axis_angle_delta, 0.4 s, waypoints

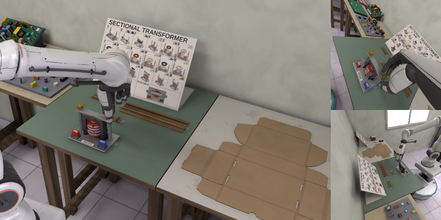R 479 -116 133, 0 -1 -100, 88 48 0, 31, tips 21 40 177, 34 93 178, 8 93 178, -14 57 94, -30 56 84. Base. Camera -436 -604 899, 77 24 -58, 33 -94 5

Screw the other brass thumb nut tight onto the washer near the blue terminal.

position: 0.1 -0.1 -0.1; rotation: 0.02 0.01 1.00 39.6; gripper: 3.1; thumb: 0.0 -0.1 -0.1; index: 0.0 -0.1 0.1; middle: 0.0 0.0 -0.1; ring: 0.0 0.1 -0.1; little: 0.0 0.0 0.0
